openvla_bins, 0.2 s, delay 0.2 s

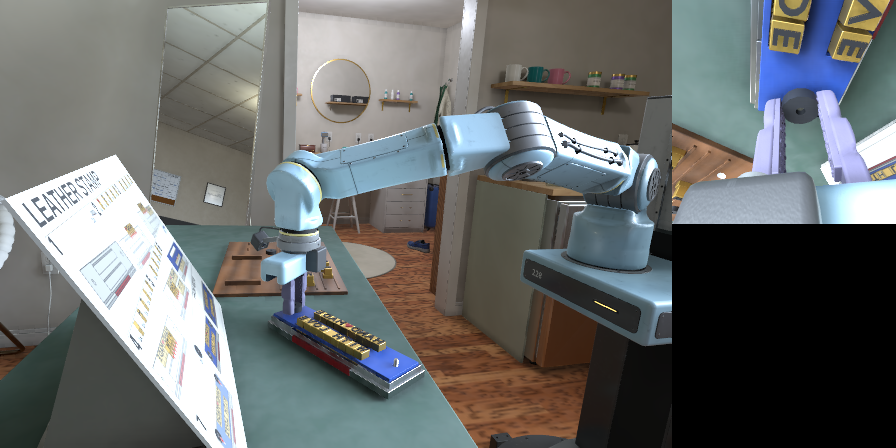R -63 125 693, -4 98 21, -43 18 -89, 23. Base. Camera 312, 4 -98 -21

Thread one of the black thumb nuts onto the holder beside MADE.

128 128 128 128 130 128 0 128 128 128
